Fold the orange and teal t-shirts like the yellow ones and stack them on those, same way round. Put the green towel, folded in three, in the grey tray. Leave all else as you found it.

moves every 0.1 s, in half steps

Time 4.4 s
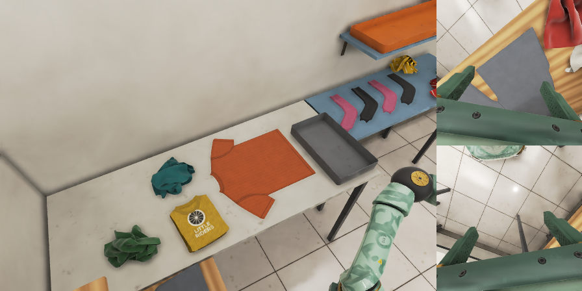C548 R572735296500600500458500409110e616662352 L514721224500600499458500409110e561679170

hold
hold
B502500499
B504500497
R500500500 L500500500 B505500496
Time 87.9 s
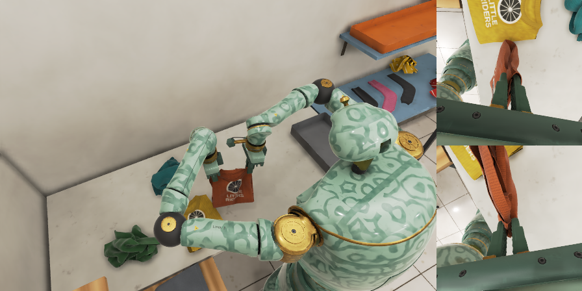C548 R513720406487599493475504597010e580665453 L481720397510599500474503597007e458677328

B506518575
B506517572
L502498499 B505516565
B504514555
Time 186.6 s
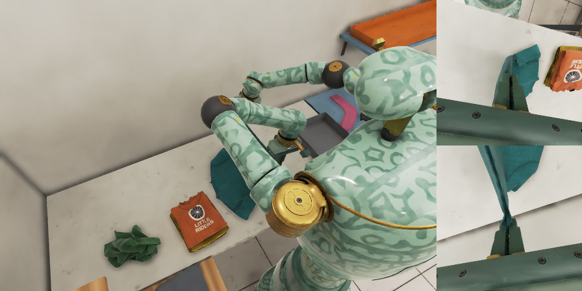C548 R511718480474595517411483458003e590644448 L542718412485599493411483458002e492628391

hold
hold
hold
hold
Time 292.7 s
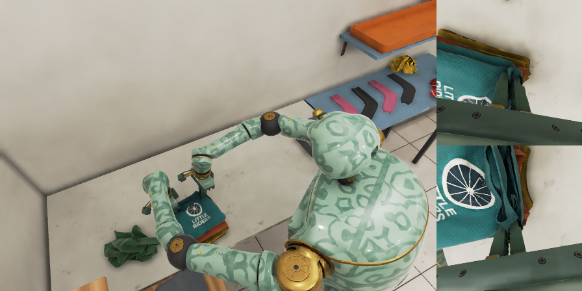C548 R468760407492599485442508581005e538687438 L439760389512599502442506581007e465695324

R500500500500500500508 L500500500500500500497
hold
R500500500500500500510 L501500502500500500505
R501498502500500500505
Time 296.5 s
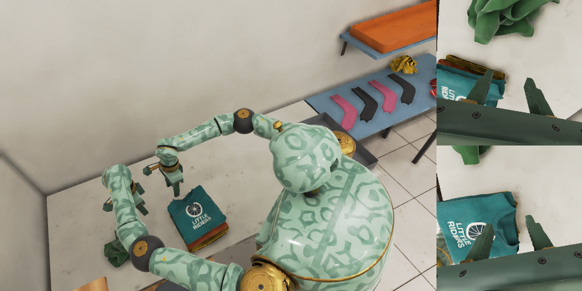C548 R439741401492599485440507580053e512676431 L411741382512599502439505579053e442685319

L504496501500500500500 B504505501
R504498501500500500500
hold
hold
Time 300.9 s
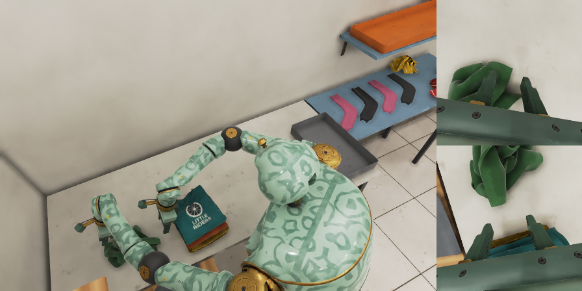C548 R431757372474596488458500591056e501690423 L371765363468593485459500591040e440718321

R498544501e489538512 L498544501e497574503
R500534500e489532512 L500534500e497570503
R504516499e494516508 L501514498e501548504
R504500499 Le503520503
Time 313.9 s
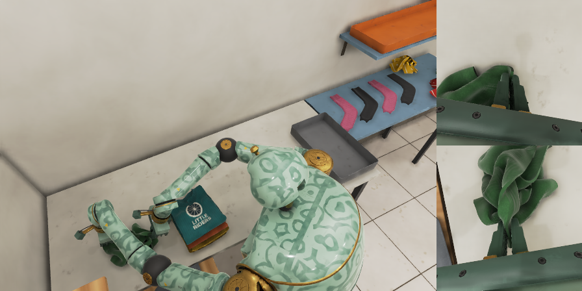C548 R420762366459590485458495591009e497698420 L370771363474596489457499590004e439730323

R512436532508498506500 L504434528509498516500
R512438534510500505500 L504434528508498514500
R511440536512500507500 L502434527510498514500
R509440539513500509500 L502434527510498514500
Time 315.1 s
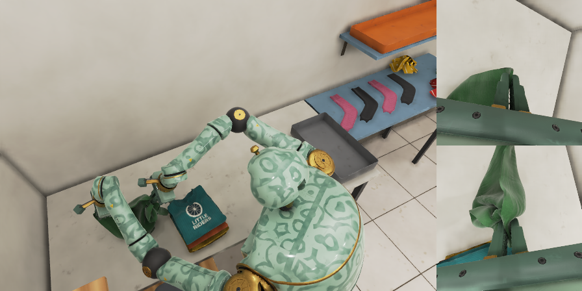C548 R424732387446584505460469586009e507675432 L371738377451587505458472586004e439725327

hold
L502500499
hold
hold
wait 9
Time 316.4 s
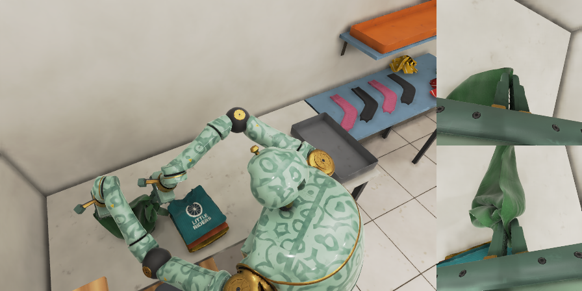C548 R423732387446584505460469586009e507675432 L371738377451587504458472586004e439725327

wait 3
R501492502502500501500 L501490502502498501500
R499484504503500503500 L501482504503498503500
R497470509504500505500 L502468508506500507500
R496458514507500508500 L501456512509500510500
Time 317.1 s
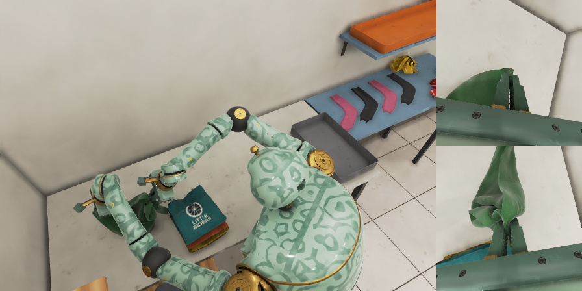C548 R423729388444583506460467586009e508673432 L371735378449586506458469585004e439724327

R493444519511498509500 L500440515510500512500
R492434521512498511500 L501430518512500513500
R490430524512500513500 L502426520515500514500
R490430524512500513500 L501426518515498516500
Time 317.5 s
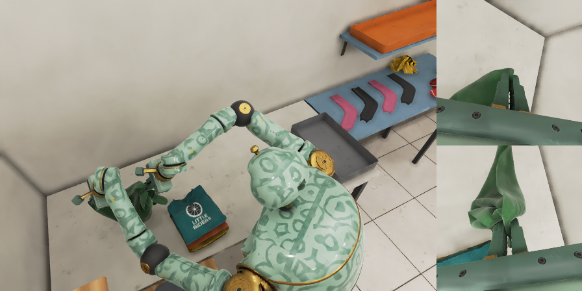C548 R421716393438577512463457582008e511667432 L371721382441580514461457582004e438720328

R490430524512500513500 L501424518513498517500
R492430523514500512500 L503424518513500515500
R495430525517500514500 L504424520515500514500
R497430524517500514500 L503426518517498514500
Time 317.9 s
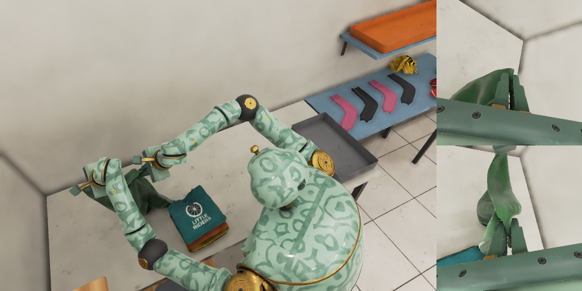C548 R419701398431569520467445577008e515660431 L371705387432571521466445576004e437714330

R501430525517500514500 L503426518517498514500
R503432524517500514500 L503428518515500514500
R504440522514500512500 L505436515512500513500
R505452517511500509500 L504448513511500509500
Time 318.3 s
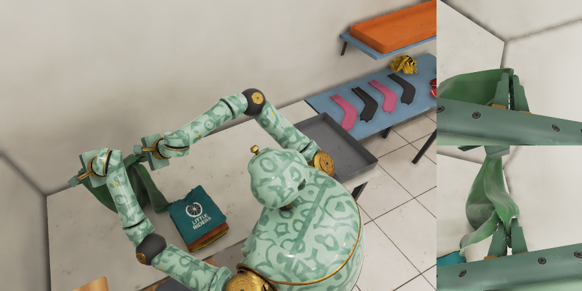C548 R419687403424560527473434570008e520654431 L371690390426561527471434570004e437708332

R504464513509500508500 L503462510508500506500
R502478508506500505500 L501478504504500505500
R501488502 L501488502
hold
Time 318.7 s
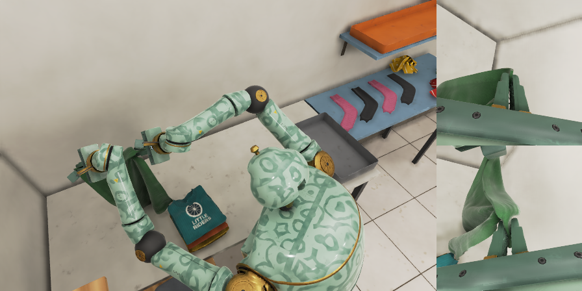C548 R419682405422556529475430567008e521652431 L371685392423557529474431567004e437705332

hold
hold
R502498499 L501498498
R502492499e502494501 L503490497e501490496
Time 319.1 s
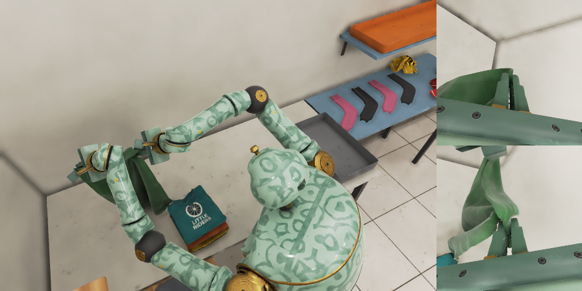C548 R419682405422556529475430567008e521652431 L371684392423557529474431567004e437705332

R504480499501500502500e504484499 L503480497e505478494
R505468496e507476496 L505466496e509466495
R505460496e507470494 L506460498e512458497
R503452497e508464491 L504450499e514448498
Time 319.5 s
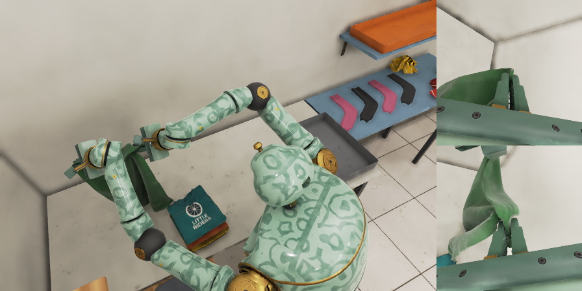C548 R420676405422555529475430567008e523647430 L372678392423557529474431567004e439698332

R502448499e507462489 L502446499502500501500e514444498
R502452499e506464492 L502452499e513446496
R502454499e506462492 L502454499e515446495
R502454499e506460492 L502456499e513444496
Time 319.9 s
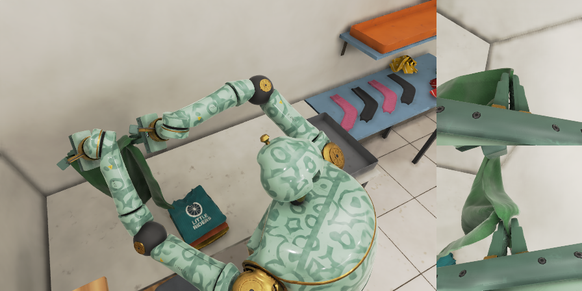C548 R420666405422556529475430567008e524639428 L372668391423557530474430566004e442686331

R500452500e508460491 L502454499e513442496
R502456499e506462492 L502456499e513444496
R502456499e506462492 L502456499e514446498
R500454500e506460492 L502454499e514444498
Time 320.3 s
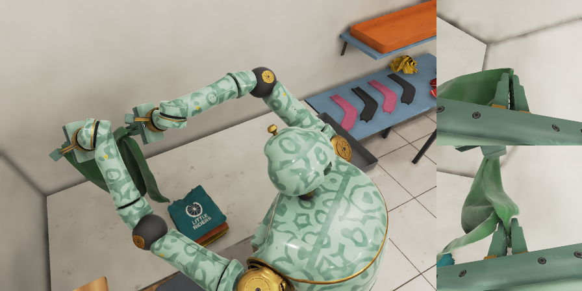C548 R420656405422556529475430567008e525630426 L372658392423557530474430566004e445674330

R502454499e506460492 L502454499500500500500e514444498
R502456499e506462492 L501456498e512444499
R500456500e504462493 L500456500e512444499
R500458500e504462493 L500458500e512446499
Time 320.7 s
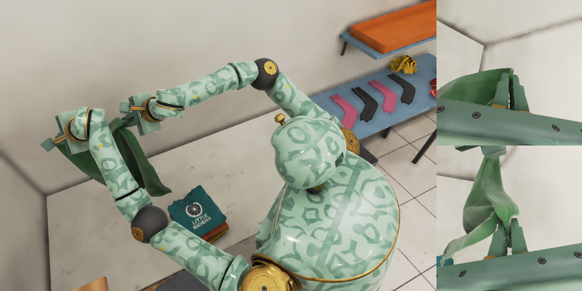C548 R420646405422556529475430567008e526622424 L372648391423557530474430566004e448662330

R500456500e504460493 L502456499e513444500
R502454499e504460493 L502454499e513444500
R502454499e505460494 L502456499e513444500
R500456500e504460493 L500456500500500500500e513444500
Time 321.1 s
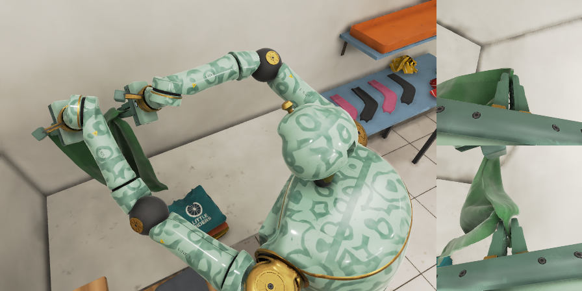C548 R420637405422555529475430567008e527613423 L372639392423557530474430566004e451650329

R500458500e502462493 L500460500e511448501
R500462500e503464495 L500460500e511450501
R502468499e501466498 L502466499e508458500
R500474500e502470499 L500474500e506466500
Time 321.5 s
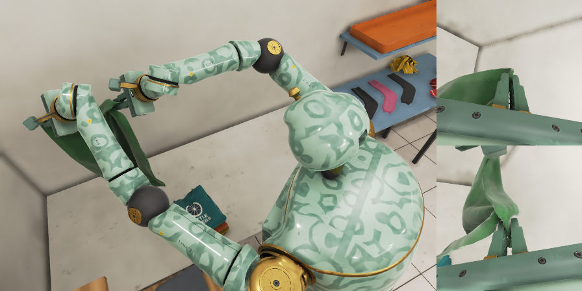C548 R419629405422556529475430567008e527605421 L372631392424557530474430567004e453639330

R500484500e500482500 L500486500
L500496500
hold
hold
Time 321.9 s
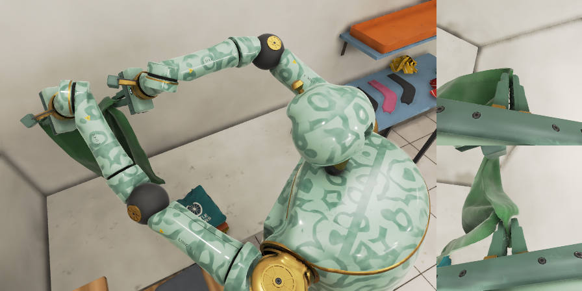C548 R419628405422556529475430567008e527603421 L371630392424557530474430567004e453637329

L504494499500500500500
L504496499
hold
hold
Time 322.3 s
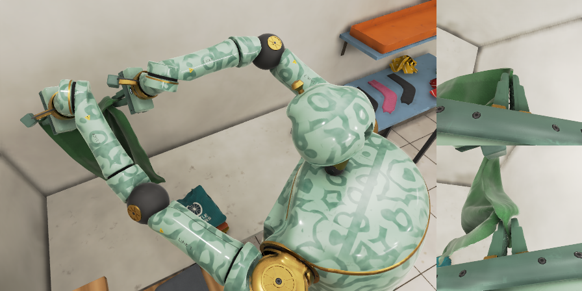C548 R419627405422555529475430567008e527603421 L372630392424557530474430567004e454637330

hold
hold
hold
hold
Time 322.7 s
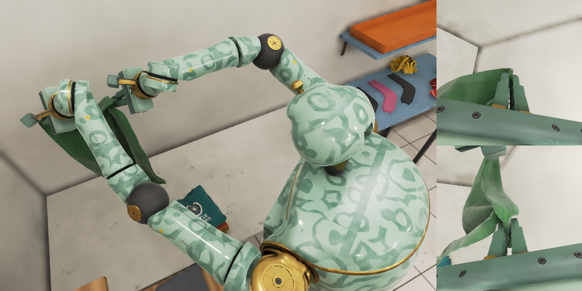C548 R419627405422555529475430567008e527603421 L372630392424557530474430567004e454637330

hold
hold
hold
R502498499
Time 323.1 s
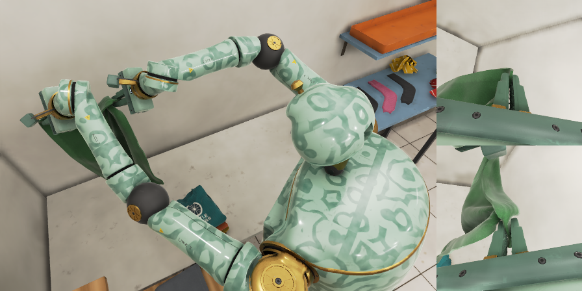C548 R419627405422555529475430567008e527603421 L372630392424557530474430567004e454637330

hold
hold
hold
hold
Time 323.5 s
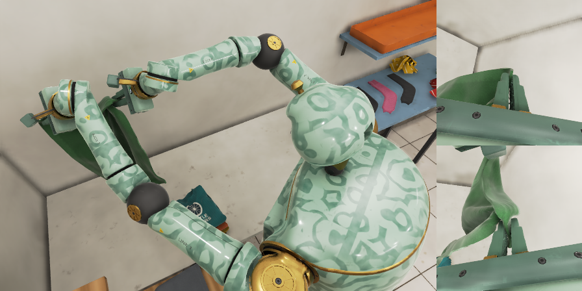C548 R419627405422555529475430567008e527603421 L372630392424557530474430567004e454637330

hold
hold
hold
hold
hold
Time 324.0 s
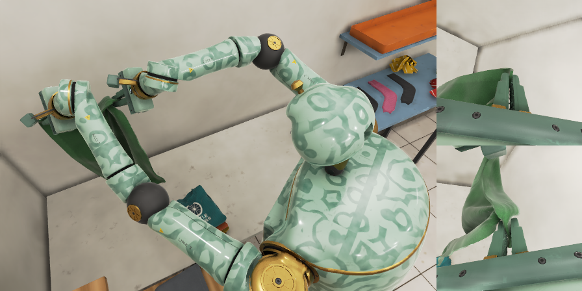C548 R419627405422555529475430567008e527603421 L372630392424557530474430567004e454637330

hold
hold
hold
hold
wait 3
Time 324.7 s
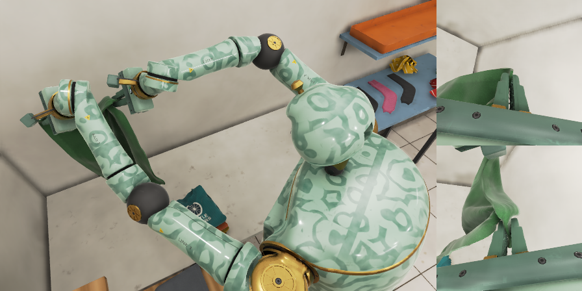C548 R419627405422555529475430567008e527603421 L372630392424557530474430567004e454637330

hold
hold
hold
hold
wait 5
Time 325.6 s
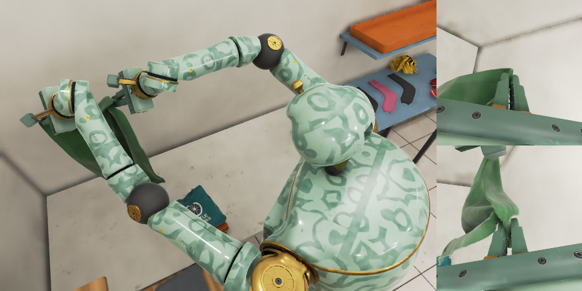C548 R419627405422555529475430567008e527603421 L372630392424557530474430567004e454637330

B500499498
B498497491
B495492478
B492488463
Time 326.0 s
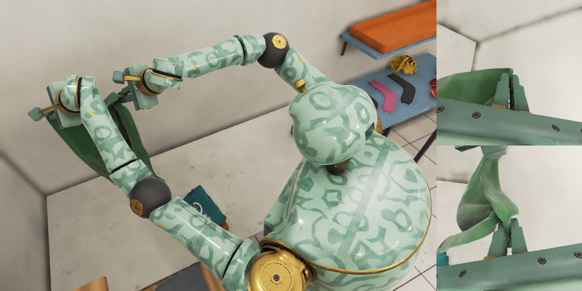C548 R424627412424556533478430568008e531603423 L376630401425557533476430568004e455637334

B490483450
B487480440
B485478433
B484476428
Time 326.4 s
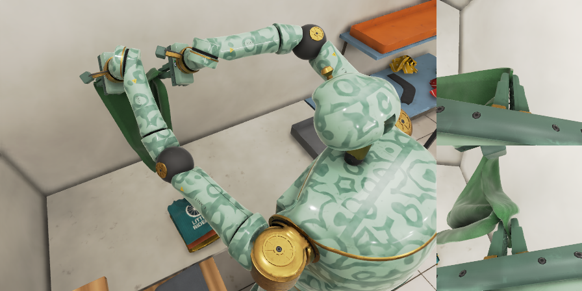C548 R452627440431556546492430571008e557603430 L402630438433557546490430571004e466637355

B484475426
B484476428
B485477431
B486479437
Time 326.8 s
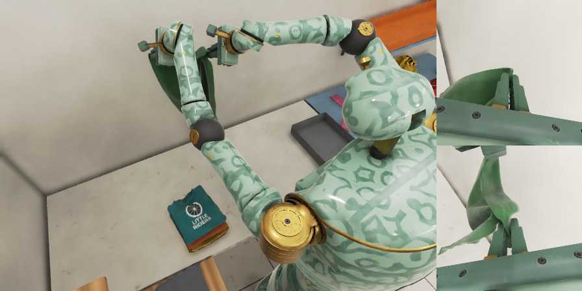C548 R489627465442555560507430571008e589603433 L440630473444557560505430572004e485637379

B489482447
B491486460
B494491473
B497496487
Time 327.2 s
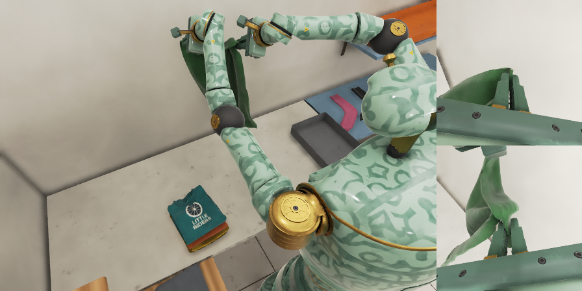C548 R510627474449555566515430570008e609603431 L463629488450557565513430571004e498637391

hold
hold
hold
hold
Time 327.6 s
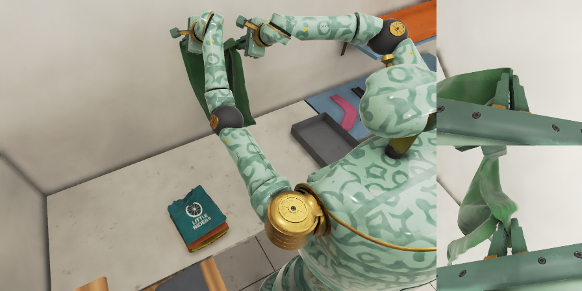C548 R509627474449555566514430570008e609603431 L461630488451557565513430571004e499637392

hold
hold
hold
hold
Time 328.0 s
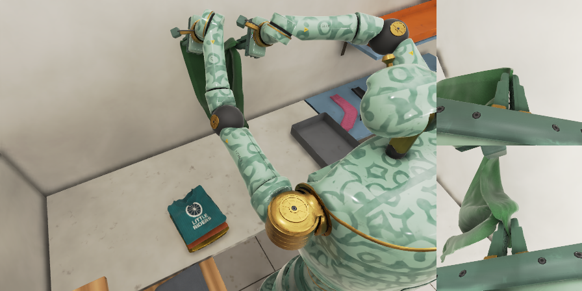C548 R509627474449555566514430570008e610603431 L462630488451557565513430571004e499637392

hold
hold
hold
hold
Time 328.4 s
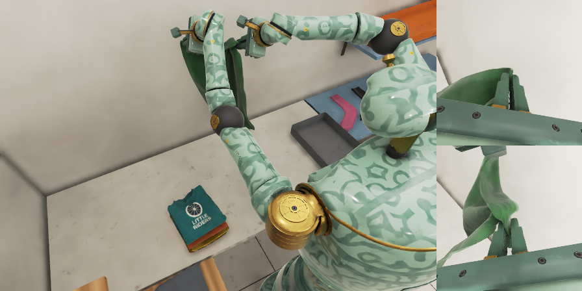C548 R509627474449555566514430570008e610603431 L462630488451557565513430571004e499637392

hold
hold
hold
hold
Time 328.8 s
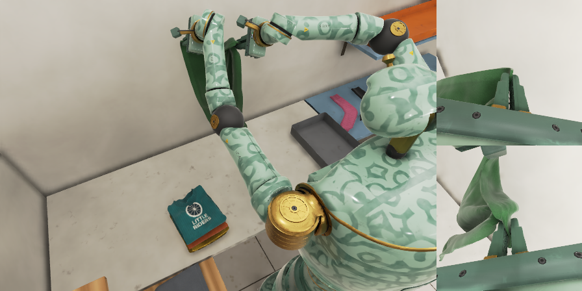C548 R509627474449555566514430570008e609603431 L462630488451557565513430571004e499637392

hold
hold
hold
hold
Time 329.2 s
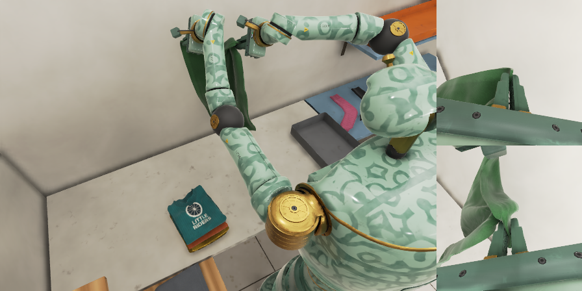C548 R509627474449555566514430570008e609603431 L462630488451557565513430571004e499637392

hold
hold
hold
hold
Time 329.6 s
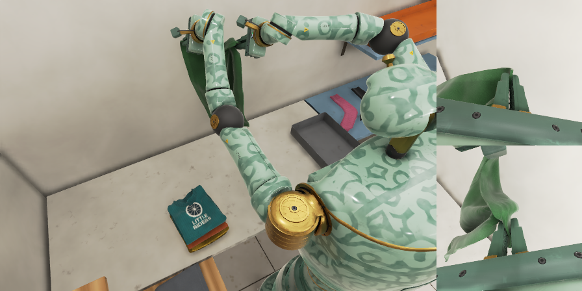C548 R509627474449555566514430570008e609603431 L462630488451557565513430571004e499637392

hold
hold
hold
hold
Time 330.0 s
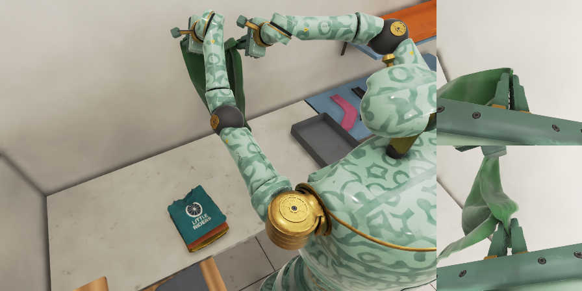C548 R509627474449555566514430570008e609603431 L462630488451557565513430571004e499637392

hold
hold
hold
hold
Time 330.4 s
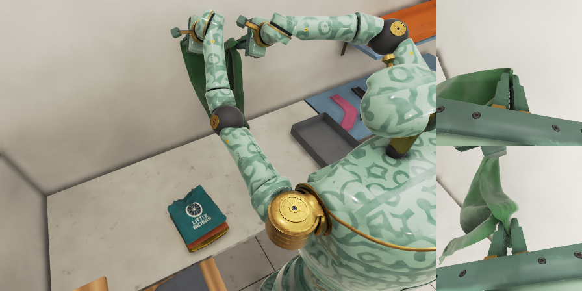C548 R509627474449555566514430570008e609603431 L462630488451557565513430571004e499637392

hold
hold
hold
hold
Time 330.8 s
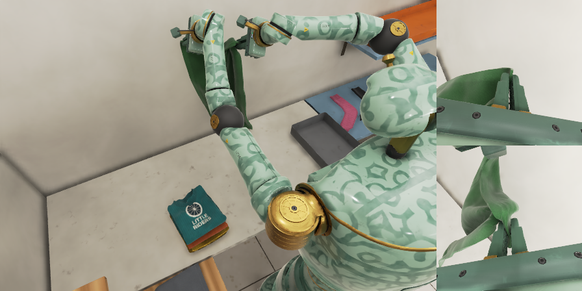C548 R509627474449555566514430570008e609603431 L462630488451557565513430571004e499637392

hold
hold
hold
hold
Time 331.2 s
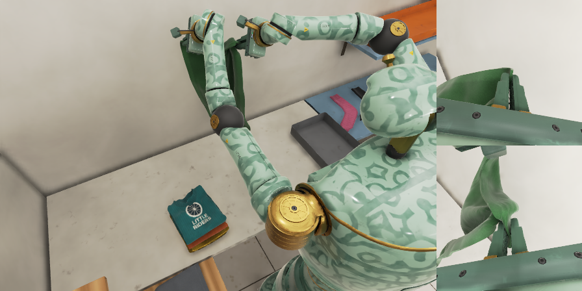C548 R509627474449555566514430570008e609603431 L462630488451557565513430571004e499637392

hold
hold
hold
hold
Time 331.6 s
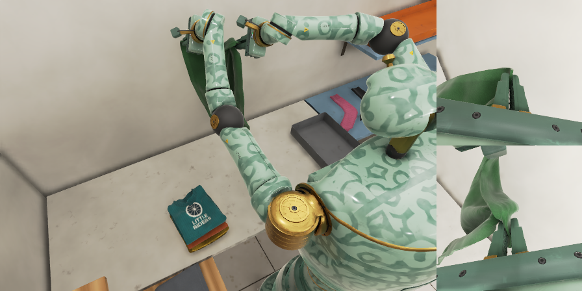C548 R509627474449555566514430570008e609603431 L462630488451557565513430571004e499637392

hold
hold
hold
hold
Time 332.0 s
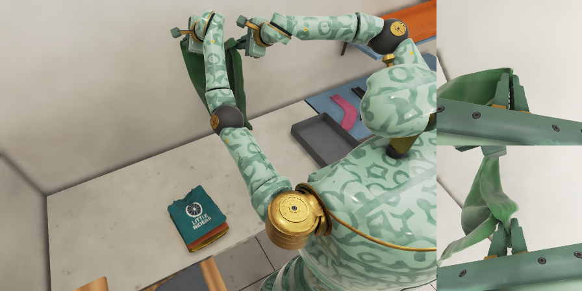C548 R509627474449555566514430570008e609603431 L462630488451557565513430571004e499637392

hold
hold
Le493494498
Le482490489
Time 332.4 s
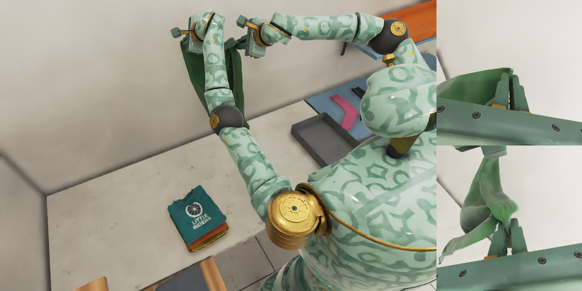C548 R509627474449555566514430570008e609603431 L462630488451557565513430571004e498637391

Le476486484
Le477480486
Le480478487
Re499498498 Le484478488
